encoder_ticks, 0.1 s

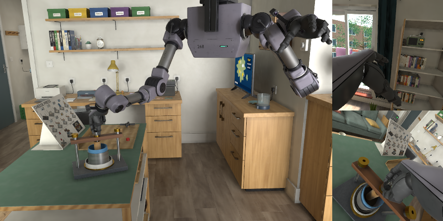R joints 29 5 61 -31 -103 108, 508 -425 190, 0 -1 -100, -42 -91 1, 19, tips 10 30 124, 22 64 125, 5 64 125, -12 43 55, -28 40 51. L joints 19 38 126 2 -74 80, 566 430 598, 79 -15 -59, -46 -78 -42, 96, tips 15 12 123, 26 -105 124, 5 -106 125, -16 -106 122, -40 -102 103. Torso joints 803. Base. Camera 1455 509 607, -84 -48 -24, -49 87 -2
2378,2109,2737,1699,877,3277,19,10,30,124,22,64,125,5,64,125,-12,43,55,-28,40,51,2265,2476,3487,2068,1204,2961,96,15,12,123,26,-105,124,5,-106,125,-16,-106,122,-40,-102,103,803,0,0,2048

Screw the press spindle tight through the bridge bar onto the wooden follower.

2392,2111,2717,1708,864,3308,5,22,55,115,21,52,121,5,54,121,-12,43,55,-27,40,51,2266,2474,3486,2067,1203,2959,96,15,12,123,26,-105,124,5,-106,125,-16,-106,122,-40,-102,103,803,0,0,2048
